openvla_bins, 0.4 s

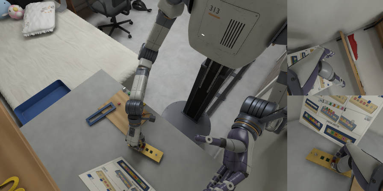R -5 262 815, 39 64 66, -47 75 -46, 2, tips 15 35 124, 16 58 126, 7 45 63, -10 42 56, -22 42 51. L 139 155 352, -98 9 -19, -14 -95 29, 96, tips 15 12 123, 21 -106 124, 4 -106 125, -13 -107 122, -28 -104 102. Base. Camera 1642, -3 -53 -85

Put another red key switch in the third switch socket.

128 129 129 128 128 128 0 128 128 128 128 128 128 128 128 128 128 128 128 128 128 128 128 128 128 128 128 128 255 128 128 128 128 128 128 128 128 128 128 128 128 128 128 128 128 128 128
